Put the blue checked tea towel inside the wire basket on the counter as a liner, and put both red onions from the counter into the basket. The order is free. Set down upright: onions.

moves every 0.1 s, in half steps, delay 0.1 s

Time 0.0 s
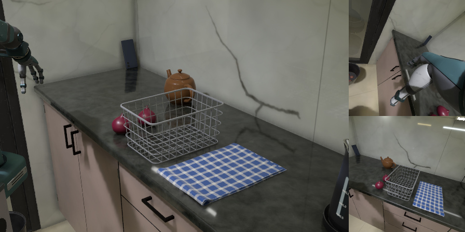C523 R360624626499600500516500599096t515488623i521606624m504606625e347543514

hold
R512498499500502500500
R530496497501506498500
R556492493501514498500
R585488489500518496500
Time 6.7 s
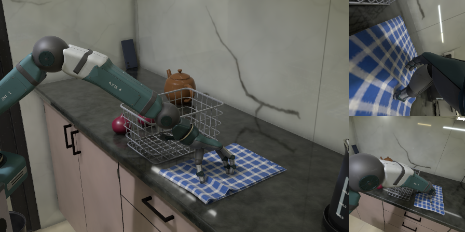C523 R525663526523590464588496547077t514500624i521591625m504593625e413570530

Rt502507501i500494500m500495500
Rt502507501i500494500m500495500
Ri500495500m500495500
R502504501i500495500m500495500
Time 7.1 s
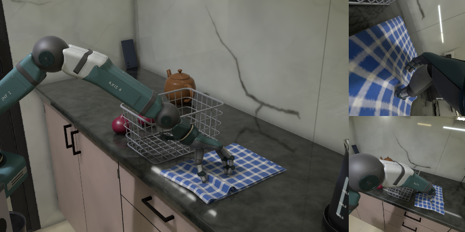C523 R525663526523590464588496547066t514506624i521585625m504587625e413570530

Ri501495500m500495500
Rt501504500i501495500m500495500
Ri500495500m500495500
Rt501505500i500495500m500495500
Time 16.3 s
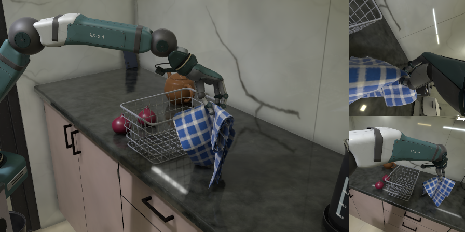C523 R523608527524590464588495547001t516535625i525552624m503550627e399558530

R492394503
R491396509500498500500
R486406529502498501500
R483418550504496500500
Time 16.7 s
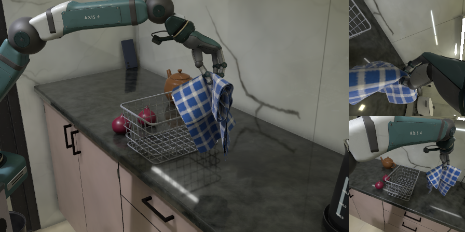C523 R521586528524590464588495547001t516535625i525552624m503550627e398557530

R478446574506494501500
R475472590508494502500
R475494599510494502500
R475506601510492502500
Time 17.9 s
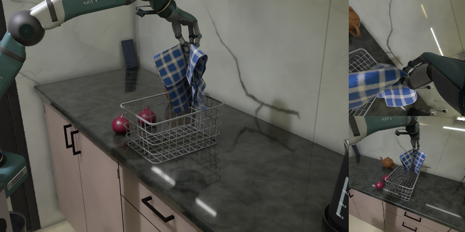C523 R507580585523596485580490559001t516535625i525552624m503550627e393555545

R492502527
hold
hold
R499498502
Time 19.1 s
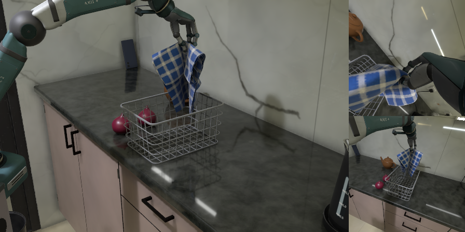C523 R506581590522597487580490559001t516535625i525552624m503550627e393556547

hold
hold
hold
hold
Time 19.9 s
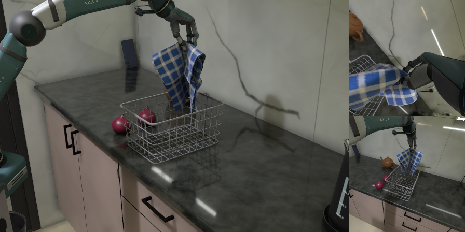C523 R506581590522597487580490559001t516535625i525552624m503550627e393556547

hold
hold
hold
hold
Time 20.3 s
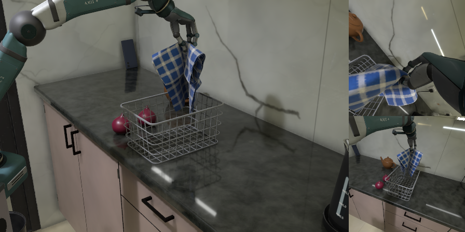C523 R506581590522597487580490559001t516535625i525552624m503550627e393556547

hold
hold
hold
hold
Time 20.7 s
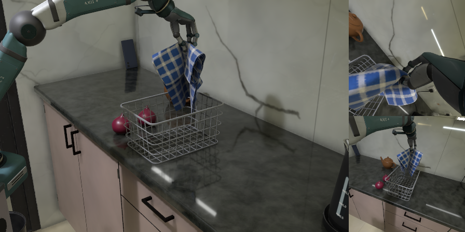C523 R506581590522597487580490559001t516535625i525552624m503550627e393556547

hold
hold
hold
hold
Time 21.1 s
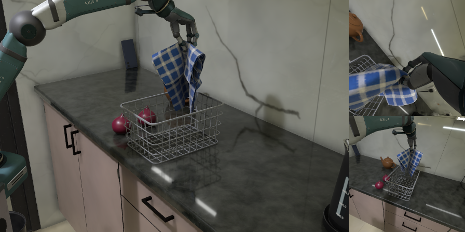C523 R506581590522597487580490559001t516535625i525552624m503550627e393556547

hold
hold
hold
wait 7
R493516501502502501500
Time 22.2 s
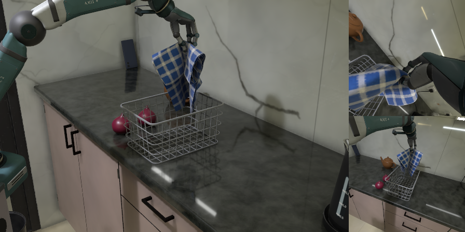C523 R506581590522597487580490559001t516535625i525552624m503550627e393556547

R488534501503504504500
R485556504506506507500
R485576508507508508500
R492586512506506505500
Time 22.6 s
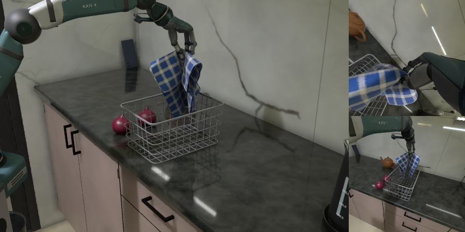C523 R503590591519598489582491556001t516535625i525552624m503550627e391554546

R500588513505504504500
R505588513
R504586511502502501500
R491576496502504501500
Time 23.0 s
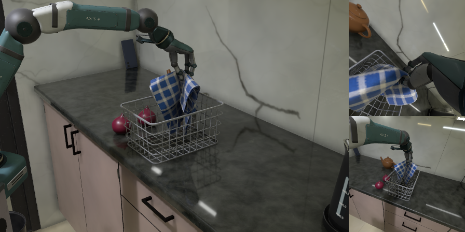C523 R503609594516598491584492554001t516535625i525552624m503550627e390554547

R478566481503506504500
R465556466502506505500
R458550458502508505500
R455546455502508505500
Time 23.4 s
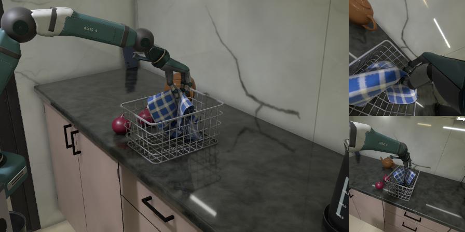C523 R498623589513599492586493550001t516535625i525552624m503550627e388553546

R455544455501508507500
R457544455499508506500
R459542456500508504500
R464536463500508504500
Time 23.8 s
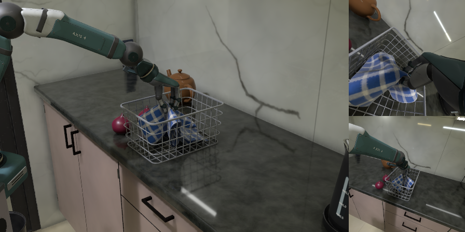C523 R489632580509599492589495545001t516535625i525552624m503550627e382549542

R473528472500506504500
R488514483
hold
hold
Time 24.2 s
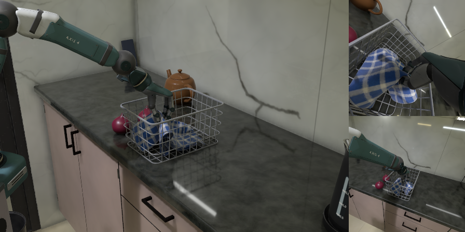C523 R484637575507599492591497541001t516535625i525552624m503550627e379548540

hold
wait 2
R501514494500502500500
R504532486499504502500
R508546484499504502500
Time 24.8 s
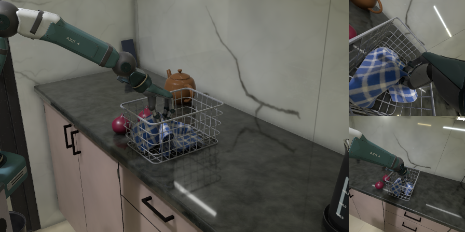C523 R484639574506599492591497541001t516535625i525552624m503550627e380548540

R511554485499504502500
R512556493
R514552504500500500500
R513546510
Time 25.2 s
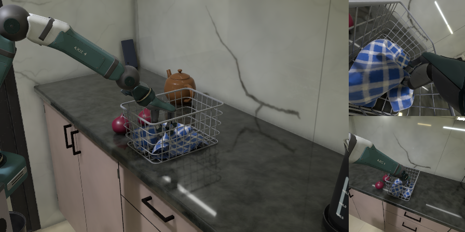C523 R486650572505600492592499539001t516535625i525552624m503550627e386551541

R511542514500498500500
R509538513500498500500
R506532510
R502520505
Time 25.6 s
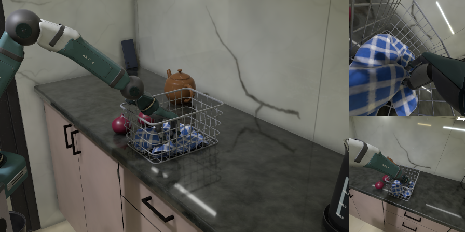C523 R489659574505600492592499540001t516535625i525552624m503550627e392554543

hold
hold
hold
R504496506500498500500
R509488513
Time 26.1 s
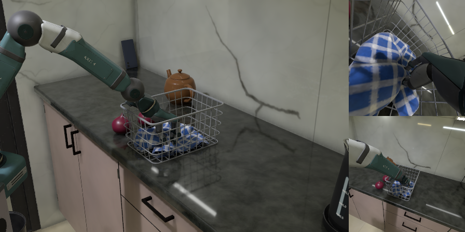C523 R489660575505600492592499540001t516535625i525552624m503550627e393555544

R520492523500498500500
R525498527500496500500
R520510523
R513518515
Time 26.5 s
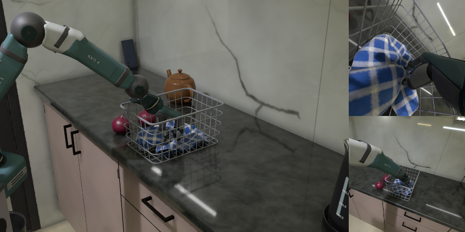C523 R492658578505600492591499542001t516535625i525552624m503550627e395557545

R506514507
hold
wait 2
Rt503533485m502487493
Rt501514496i496501501m501505500
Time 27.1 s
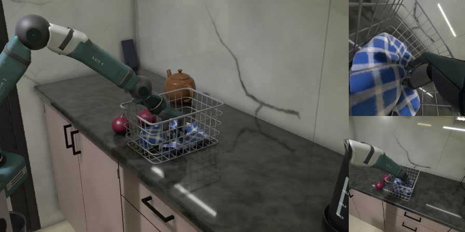C523 R494660580505600492590499543001t516535625i525552624m503550627e397558546

Rt499478503i497532505m500536503
Rt499456499i499548501m499553499
Rt500451497i498544498m500545497
Rt501457491i499526495m501525495
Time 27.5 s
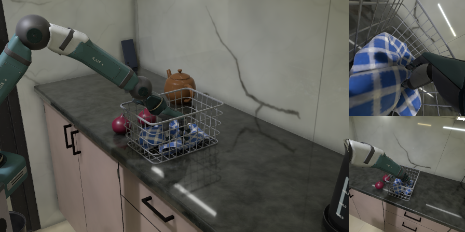C523 R494660580505600492590499543047t515519627i522581629m504582630e398559546

Rt501471490m501512496
Rt501482492i500503499m500507498
Rt500502501m500502500
Rt500512505m500498501
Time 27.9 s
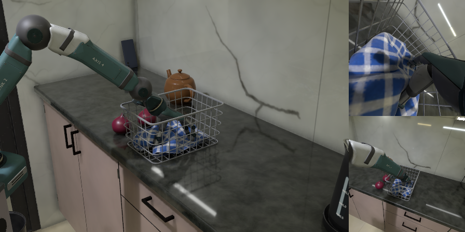C523 R494661580505600492590499543096t516474617i521606624m504608624e398559546

Rt499513506
hold
hold
Rt500502501
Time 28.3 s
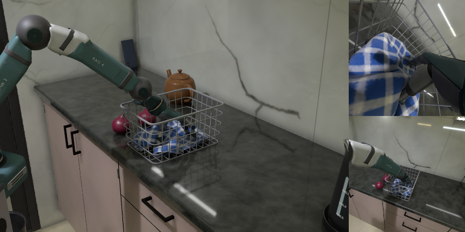C523 R494661580505600492590499543096t515486622i521606624m504607625e398559546

R500502500
hold
hold
hold
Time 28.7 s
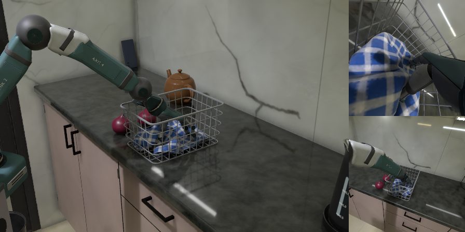C523 R494661580505600492590499543096t515487623i521606624m504607625e398559546

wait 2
R500484500t500507501i500492501m500495500
R500464500
R500444500t500506501m500495500
R500430500t500506502i500496501
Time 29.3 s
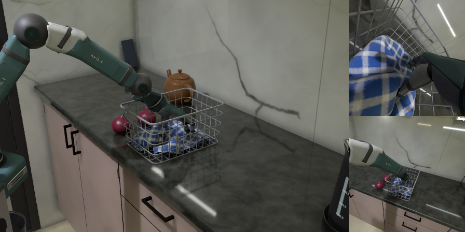C523 R494656580505600492590499543093t515493624i521598625m504602625e396558546

R500414500t500517504i500489502m500494501
R500402500t500501501i500497501m500498501
R500398500t500507501i500493500m500496500
R498398504500500500500t500513501i500490500m500494500
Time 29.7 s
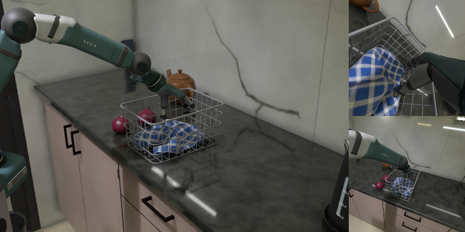C523 R494637580505600492590499543078t515502627i521592627m504598626e390553544

R491402514502500501500i499492501
R485408528504500502500t500488497i500512499m500503500
R469430552507500503500
R457458573511500505500t500484497
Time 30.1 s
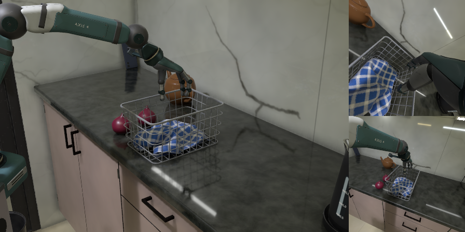C523 R492617585505600494590498543073t515506627i521592627m504596626e383550542

R449480584513500506500
R447494588512500508500
R447500588512500508500
R447502590512500508500
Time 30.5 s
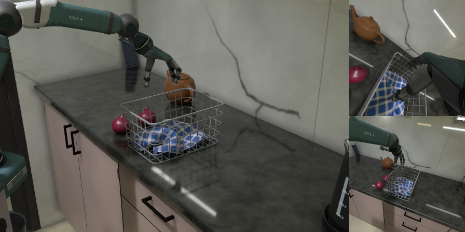C523 R481613602500600502590499543088t515495625i521599626m504598626e379548545

R447508590514500509500
R447518588511500510500
R456542574509500509500
R466568557508500506500
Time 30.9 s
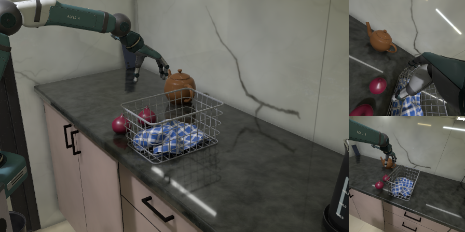C523 R470616620494599510590501543089t515495625i521599626m504598626e377549549

R479586534
R491586515
R496570505
R497550501
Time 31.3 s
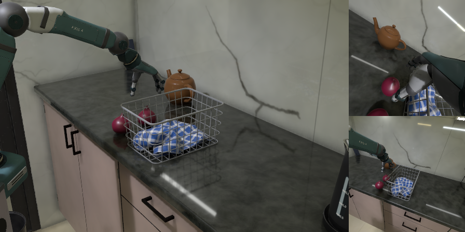C523 R467633626492599513590502543089t515495625i521599626m504598626e380551553

R498526499
hold
hold
hold
R503512499502504501500t500497500i500502500m500503500
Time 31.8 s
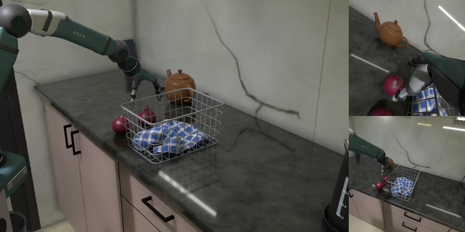C523 R466638626492599513590502543089t515495625i521599626m504598626e381552554

R503528499503508504500
R503548499505510504500i500502500
R502558501506510505500
R498562504
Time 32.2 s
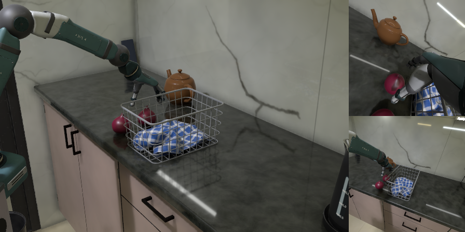C523 R467643626491598516592503539094t515492624i521601625m504601626e383553556

R495558506
R495548506
R496536505
R498518504
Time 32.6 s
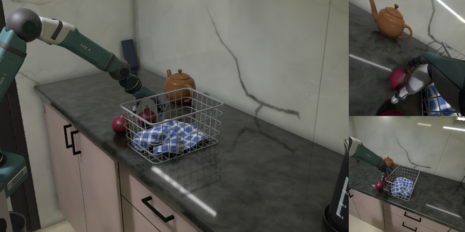C523 R466655627489598518593503536094t515492624i521601625m504601626e387556559

hold
hold
hold
Rt500511500i500488500m500489500
hold
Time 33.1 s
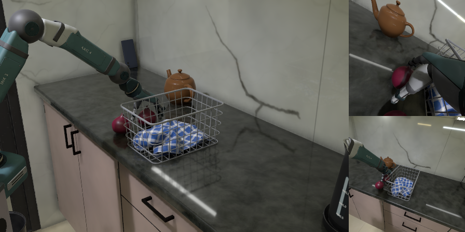C523 R466658628489598518593503536094t515492624i521601625m504601626e388557560

Rt500510499i500491499m500489499
Rt500509500i500501500m500488500
Rt500512500i500504500m500488500
Rt500502500i500498500m500501500
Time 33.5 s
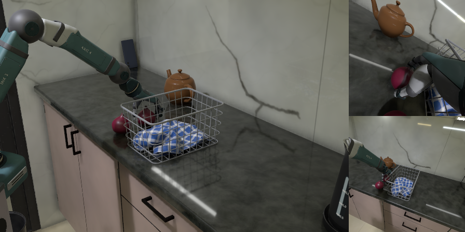C523 R466658628489598518593503536069t515505624i521590625m504588625e388557560

Rt500506500i500493500m500500499
Rt499510500i500491500m500497499
Rt500512500i500492500m500495499
hold
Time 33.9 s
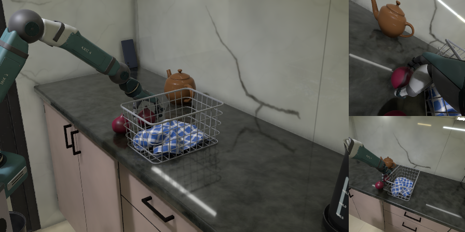C523 R466658628489598518593503536067t515506624i521588625m504588625e388557560

R500492500t500512500m500494500
R500474500
R500448500
R500422500
